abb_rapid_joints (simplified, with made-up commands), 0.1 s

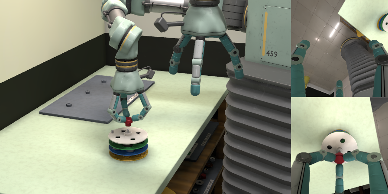R joints 103 55 -111 116 -116 92 152, 437 -284 902, 0 0 -100, 50 87 0, 20, tips 0 -19 133, 16 9 133, -15 9 133. L joints 118 14 -99 78 -102 116 -66, 517 44 1122, 0 0 -100, 0 -100 0, 142, tips 0 82 147, 71 -41 147, -71 -41 147. Torso joints 337. Base. Camera 1269 657 1430, -65 -68 -34, -72 69 -1
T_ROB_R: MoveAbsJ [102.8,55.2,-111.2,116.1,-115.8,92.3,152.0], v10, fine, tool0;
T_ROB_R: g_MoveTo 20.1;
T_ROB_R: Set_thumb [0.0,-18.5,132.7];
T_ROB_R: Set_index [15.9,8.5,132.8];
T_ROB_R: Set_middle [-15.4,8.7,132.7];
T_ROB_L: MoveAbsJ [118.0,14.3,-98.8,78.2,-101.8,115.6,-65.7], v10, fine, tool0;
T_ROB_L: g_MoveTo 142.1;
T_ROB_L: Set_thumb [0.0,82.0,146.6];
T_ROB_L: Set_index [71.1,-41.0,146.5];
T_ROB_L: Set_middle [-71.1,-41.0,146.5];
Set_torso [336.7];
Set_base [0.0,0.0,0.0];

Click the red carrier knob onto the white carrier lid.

T_ROB_R: MoveAbsJ [102.5,55.1,-111.2,115.9,-115.9,92.0,151.9], v20, fine, tool0;
T_ROB_R: g_MoveTo 5.1;
T_ROB_R: Set_thumb [0.0,-4.7,123.6];
T_ROB_R: Set_index [-2.6,-1.6,118.3];
T_ROB_R: Set_middle [2.6,-1.4,118.2];
Set_base [-0.1,-0.1,0.0];
